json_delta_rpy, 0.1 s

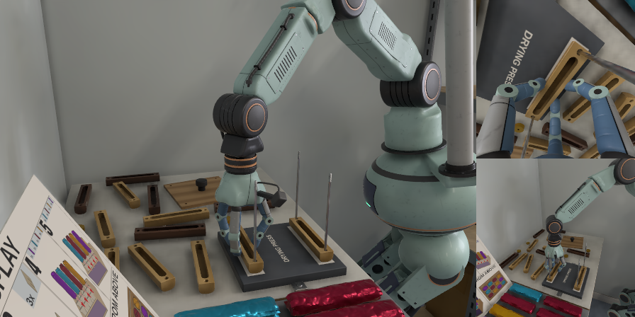R 359 448 40, -1 3 -100, 90 43 0, 33, tips 0 -26 147, 18 13 147, -22 12 146. Base. Camera 264 1160 444, 13 -94 -31, -99 -14 0

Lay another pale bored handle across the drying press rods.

{"arm": {"grip": 0.14, "thumb": {"thumb_x": 0.0, "thumb_y": 3.0, "thumb_z": 0.0}, "index": {"index_x": 3.0, "index_y": -1.0, "index_z": 0.0}, "middle": {"middle_x": 1.0, "middle_y": 0.0, "middle_z": 1.0}}}
